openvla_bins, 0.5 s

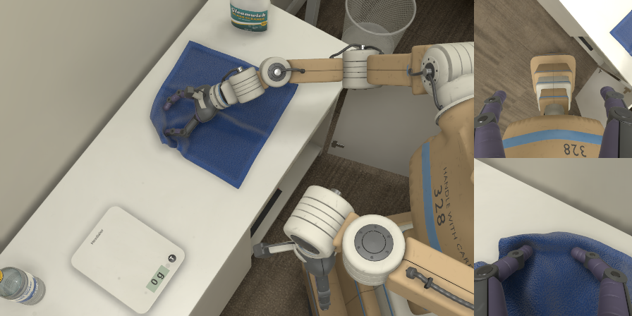R -171 -99 1388, -83 30 48, -11 -92 38, 53, tips 0 -37 146, 0 33 146. L 121 160 885, 10 35 93, -20 -91 37, 126, tips 0 75 146, 0 -74 147. Camera 1996, -3 -37 -93

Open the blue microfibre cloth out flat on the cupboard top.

127 116 90 130 140 177 59 128 135 129 128 127 128 128 128 128 128 128 128 255 128 128 128 128 128 128
